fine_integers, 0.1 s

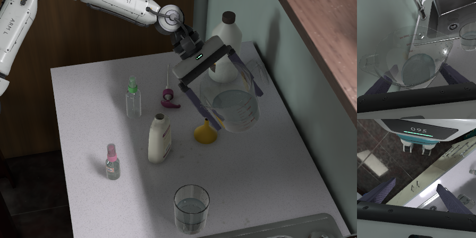R 305 17 1233, 0 0 -100, 0 100 0, 128. L 458 657 1088, 78 1 -63, -32 -85 -41, 115. Camera 903 -213 2063, -40 56 -72, 80 60 2
30475,1681,123260,-14,31402,9,12800,45762,65653,108761,-25402,7115,-12108,11534

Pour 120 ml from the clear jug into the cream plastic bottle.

30428,1639,123278,-14,31405,27,12800,46294,66433,109573,-25992,4961,-11925,10542
